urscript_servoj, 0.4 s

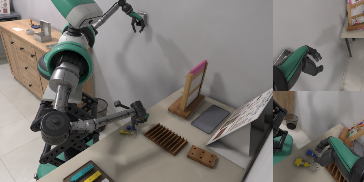R joints -20 67 16 123 99 -65 -45, 345 -261 35, -12 11 -99, 44 89 5, 20, tips 15 30 125, 23 64 126, 6 64 125, -10 40 66, -21 39 59. L joints 27 74 22 112 79 -95 14, 445 424 331, 6 -2 -100, -100 5 -6, 21, tips 15 -29 124, 24 -65 125, 7 -65 125, -10 -40 66, -22 -39 59. Torso joints 229. Base. Camera 192 -1067 738, 16 84 -52, 99 -14 6
servoj([-0.3563, 1.1671, 0.2742, 2.1465, 1.7197, -1.1289, -0.7767]) # right
rq_move(203) # right
set_thumb([0.015, 0.030, 0.125]) # right
set_index([0.023, 0.064, 0.126]) # right
set_middle([0.006, 0.064, 0.125]) # right
set_ring([-0.010, 0.040, 0.066]) # right
set_little([-0.021, 0.039, 0.059]) # right
servoj([0.4773, 1.2938, 0.3892, 1.9471, 1.3780, -1.6528, 0.2396]) # left
rq_move(199) # left
set_thumb([0.015, -0.029, 0.124]) # left
set_index([0.024, -0.065, 0.125]) # left
set_middle([0.007, -0.065, 0.125]) # left
set_ring([-0.010, -0.040, 0.066]) # left
set_little([-0.022, -0.039, 0.059]) # left
set_torso([0.229])
set_base([0.000, 0.000, 0.0000])

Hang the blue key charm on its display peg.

servoj([-0.3374, 1.1712, 0.2005, 2.1273, 1.6797, -1.0886, -0.7902]) # right
rq_move(204) # right
set_thumb([0.015, 0.029, 0.125]) # right
set_middle([0.006, 0.063, 0.125]) # right
set_ring([-0.010, 0.041, 0.066]) # right
set_little([-0.022, 0.039, 0.059]) # right
rq_move(200) # left
set_index([0.023, -0.065, 0.125]) # left
set_ring([-0.010, -0.041, 0.066]) # left
set_little([-0.022, -0.040, 0.059]) # left
set_base([0.000, 0.000, -0.0001])
